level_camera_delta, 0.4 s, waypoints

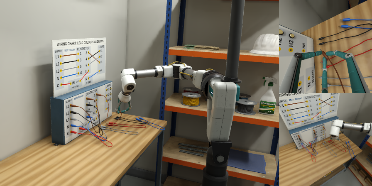R -108 584 1793, -20 82 54, 38 57 -73, 14, tips 0 -20 200, 10 2 196, -10 2 196. Base. Camera 1525, 1 24 97, 100 -5 0

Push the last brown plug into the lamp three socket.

R478459539501443499486t500501500i483497494m516498494 B500500500
